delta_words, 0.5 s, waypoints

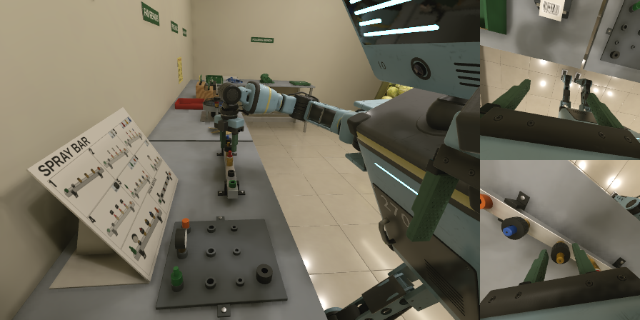R -31 354 880, 1 100 0, 78 0 -62, 47. L 193 155 126, 0 100 0, -10 0 99, 110. Base. Camera 1303, 2 42 91, 100 -4 0

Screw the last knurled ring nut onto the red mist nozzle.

R up 60 near 10 L right 0 tipaway 0 B500500500
